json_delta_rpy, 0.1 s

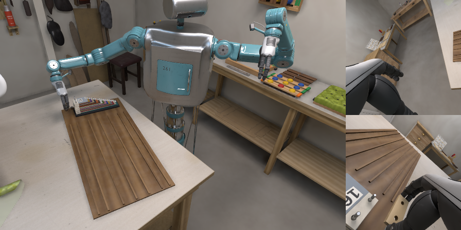R 295 -608 118, 0 -1 -100, 74 67 -1, 62, tips 16 7 124, 21 84 125, 4 85 125. L 315 411 510, 0 0 -100, -100 0 0, 96, tips 15 12 123, 21 -106 124, 4 -106 125. Base. Camera 1312 241 937, -79 -15 -59, -23 97 5

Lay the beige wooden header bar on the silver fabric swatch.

{"right": {"position": {"x": -10.3, "y": 2.5, "z": 12.2}, "grip": 0.50}}
